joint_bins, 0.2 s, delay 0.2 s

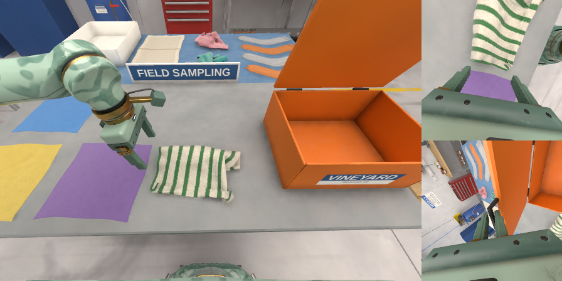R joints 152 70 -108 93 -98 79 86, 556 -392 448, 76 26 -59, -61 1 -79, 14. L joints 104 50 -93 124 -115 97 134, 411 166 123, 1 -14 -99, -100 0 -1, 90. Torso joints 290. Base. Head 0 52. Camera 161 0 469, 62 0 -78, 0 -100 0

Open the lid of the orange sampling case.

122 115 128 109 131 129 122 32 128 128 128 128 128 128 128 209 128 128 128 128 128 128
